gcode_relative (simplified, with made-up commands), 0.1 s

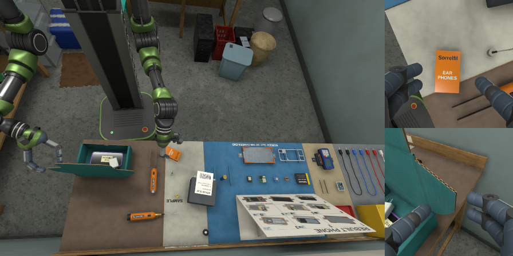R 581 -177 163, 78 38 -50, 47 -88 7, 45, tips 0 -32 146, 12 30 146, -12 30 146. L 549 302 92, 18 26 -95, 82 -57 0, 67, tips 0 43 145, 12 -41 147, -12 -42 147. Base. Camera 819 251 958, -38 17 -91, 15 98 12

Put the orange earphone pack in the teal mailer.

T2 G91 G1 X0.0 Y-0.2 Z-4.8 A0.0 B0.0 C0.3 S67.5
